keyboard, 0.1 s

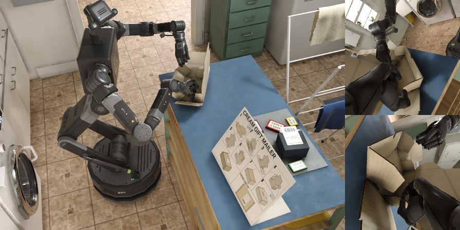R 77 1356 1413, 64 76 -12, 26 -6 96, 0, tips 17 38 105, 20 52 108, 7 45 62, -10 43 56, -22 42 51. L 13 1316 1642, 28 96 -5, 12 2 99, 17, tips 17 -25 106, 17 -70 108, 6 -44 74, -10 -40 66, -21 -39 60. Base. Camera 1412, -3 73 68, 100 4 0

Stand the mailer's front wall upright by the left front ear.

L> f7 x5 thumb 0 -2 -1 index 0 2 -2 ring 0 -1 -1
